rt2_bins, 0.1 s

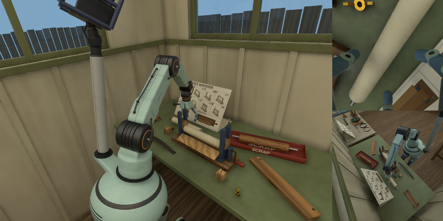R 513 218 69, 0 0 -100, 100 1 0, 95, tips 0 -55 147, 48 28 147, -48 28 147. Base. Camera -347 -580 740, 57 68 -45, 74 -67 -8

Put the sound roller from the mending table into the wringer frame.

0 127 128 117 128 128 128 85 128 128 128 128 128 128 128 128 128 128 128 128
